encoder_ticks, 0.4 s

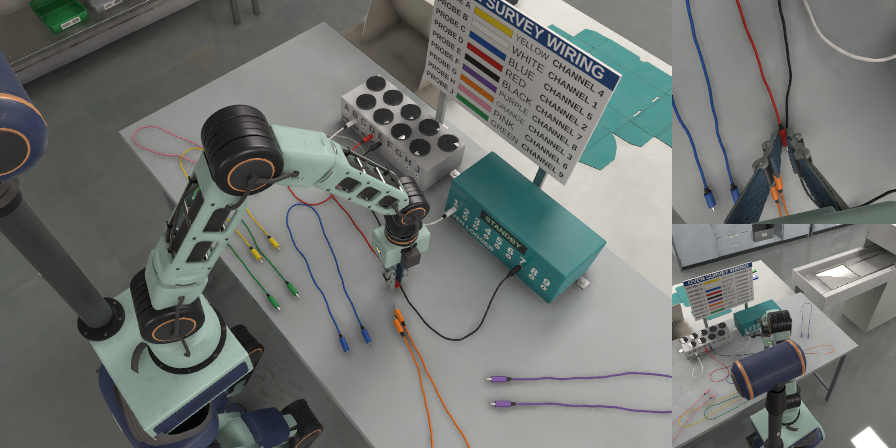R joints 18 25 -1 115 1 40 84, 444 -137 24, 0 0 -100, 97 -23 0, 11. Torso joints 319. Base. Camera -9 -526 1134, 33 43 -84, 78 -63 -2
2248,2328,2039,3354,2054,2508,3008,11,319,0,0,2048

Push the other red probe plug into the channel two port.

2259,2300,2064,3300,2037,2590,2901,0,319,0,0,2048
